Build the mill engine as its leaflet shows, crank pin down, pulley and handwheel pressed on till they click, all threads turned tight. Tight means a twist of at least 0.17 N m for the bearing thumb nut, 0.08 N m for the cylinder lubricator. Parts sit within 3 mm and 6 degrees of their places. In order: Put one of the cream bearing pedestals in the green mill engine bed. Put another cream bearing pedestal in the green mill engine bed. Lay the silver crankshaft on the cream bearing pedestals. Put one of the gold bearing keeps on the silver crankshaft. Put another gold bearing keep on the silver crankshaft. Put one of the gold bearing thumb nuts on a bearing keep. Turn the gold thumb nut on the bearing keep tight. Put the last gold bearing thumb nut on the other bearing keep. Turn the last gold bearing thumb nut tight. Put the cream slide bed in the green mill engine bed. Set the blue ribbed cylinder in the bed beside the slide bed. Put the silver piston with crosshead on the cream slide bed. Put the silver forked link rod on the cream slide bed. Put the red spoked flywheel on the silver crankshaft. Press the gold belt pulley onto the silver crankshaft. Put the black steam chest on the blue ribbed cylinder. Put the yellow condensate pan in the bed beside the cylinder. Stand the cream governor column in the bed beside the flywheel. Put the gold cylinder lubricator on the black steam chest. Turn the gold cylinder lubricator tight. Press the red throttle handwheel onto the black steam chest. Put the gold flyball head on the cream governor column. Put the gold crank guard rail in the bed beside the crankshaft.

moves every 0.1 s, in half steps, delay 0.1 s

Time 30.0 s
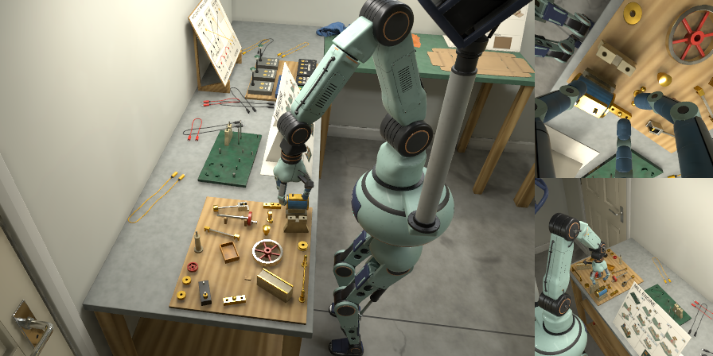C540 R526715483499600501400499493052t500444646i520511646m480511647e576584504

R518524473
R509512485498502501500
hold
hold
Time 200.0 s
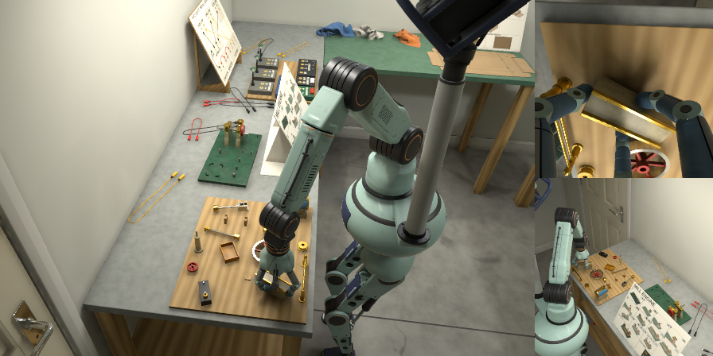C540 R516736421501600500418500557047t500453647i522511646m480510646e551604460

R485454539500488500500i479493490m521494490
R478454564500482500500
R467458587500476500500
R459464602500468500500
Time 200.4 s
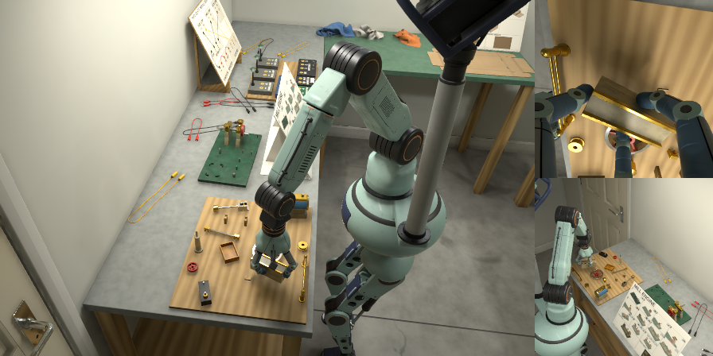C540 R512727431500600499412501548047t500453647i522512646m480510646e553598467

R453472612500462500500t500510498i478494490m521495490
R452478616502458501500
R452484616502454501500i479495491m521496491
R453488618502450501500
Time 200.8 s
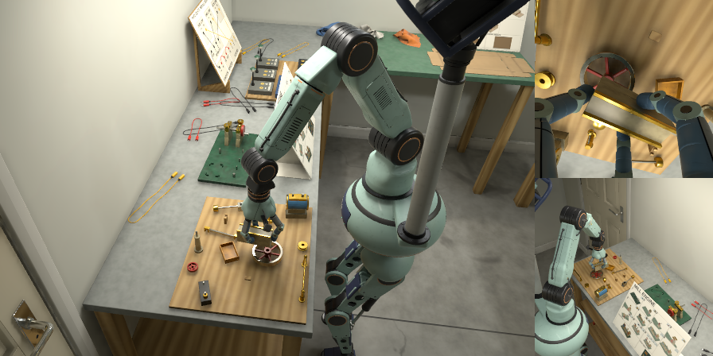C540 R502721455500600499402501520047t500454646i522513646m480511646e552593481

R453492620502448501500
R454494622502446501500t500508499
R455498619502446501500t500507499i478494490m522495490
R456498621502444501500
